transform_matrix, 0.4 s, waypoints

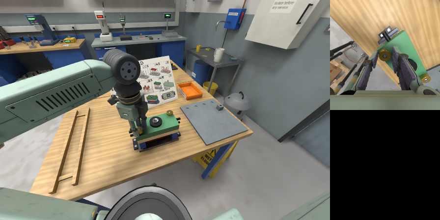R 525 -19 146, 1 -1 -100, 80 -59 1, 36. Base. Camera 234 -28 496, 69 -24 -68, -33 -94 0
matrix: 0.594 0.805 0.007 0.525 0.805 -0.594 -0.008 -0.019 -0.002 0.010 -1.000 0.146; gripper: 0.036
base: 0.000 0.000 0.000

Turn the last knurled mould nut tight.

matrix: -0.023 1.000 0.003 0.525 1.000 0.023 -0.005 -0.019 -0.005 0.003 -1.000 0.146
